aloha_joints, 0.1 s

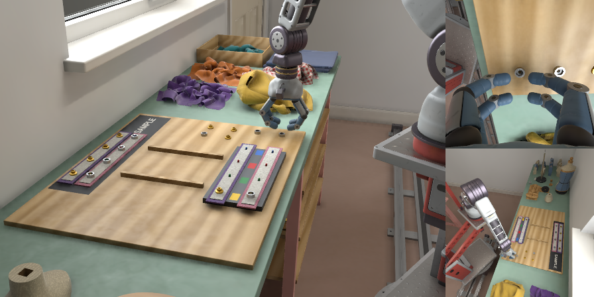R joints 97 43 115 0 22 -36, 219 -490 31, 0 0 -100, 48 -88 0, 25, tips 19 -21 131, 18 21 131, -18 20 130, -18 -20 130. Torso joints 417. Base. Camera 1322 362 581, -65 -64 -41, -71 71 0
[1.694, 0.755, 2.012, 0.007, 0.377, -0.625, 0.20, 0.019, -0.021, 0.131, 0.018, 0.021, 0.131, -0.018, 0.020, 0.130, -0.018, -0.020, 0.130, 0.417, 0.000, 0.000, 0.000]

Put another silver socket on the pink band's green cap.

[1.691, 0.759, 2.014, 0.002, 0.369, -0.618, 0.20, 0.019, -0.021, 0.131, 0.018, 0.020, 0.131, -0.018, 0.020, 0.131, -0.018, -0.020, 0.130, 0.417, 0.000, 0.000, 0.000]
